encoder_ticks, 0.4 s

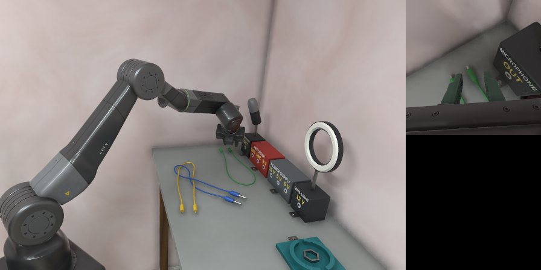R joints 11 54 49 31 45 -49, 828 -120 869, 61 25 -75, 38 -92 0, 36. Torso joints 325. Base. Camera -183 -654 1373, 77 52 -39, 58 -81 6
2170,2663,2601,2400,2562,1490,36,325,0,0,2048

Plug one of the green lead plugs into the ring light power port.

2167,2707,2568,2417,2565,1459,36,325,0,0,2048
